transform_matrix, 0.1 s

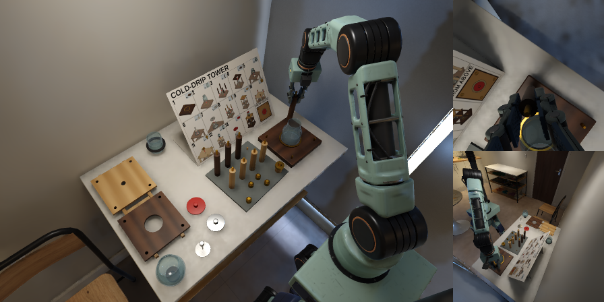R 522 -360 155, 13 -12 -98, -66 -75 0, 21. Base. Camera 79 401 914, 45 -41 -80, -67 -75 1
matrix: 0.740 -0.660 0.132 0.522 -0.649 -0.751 -0.120 -0.360 0.179 0.003 -0.984 0.155; gripper: 0.021
base: 0.000 0.000 0.000

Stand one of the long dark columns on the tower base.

matrix: 0.739 -0.660 0.132 0.522 -0.649 -0.751 -0.120 -0.360 0.179 0.003 -0.984 0.150; gripper: 0.011
base: 0.000 0.000 -0.001
